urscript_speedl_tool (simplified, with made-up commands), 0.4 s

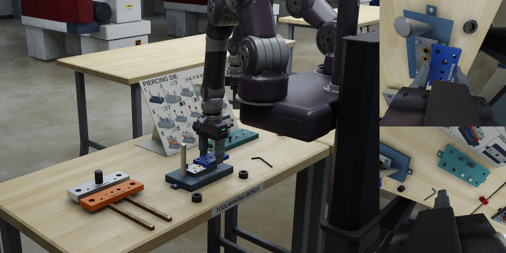R 171 552 1812, 0 100 0, 10 0 100, 0. L 69 647 1550, 0 100 0, 72 0 -70, 58. Base. Camera 736, 0 33 94, 100 0 0

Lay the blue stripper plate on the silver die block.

right: speedl(in_tool([0.000, 0.000, 0.000, 0.00, 0.00, 0.00]), a=5)
right: rq_move(255)
left: speedl(in_tool([0.006, -0.002, 0.004, 0.00, 0.00, 0.00]), a=5)
left: rq_move(125)
set_base([0.000, 0.000, 0.000])
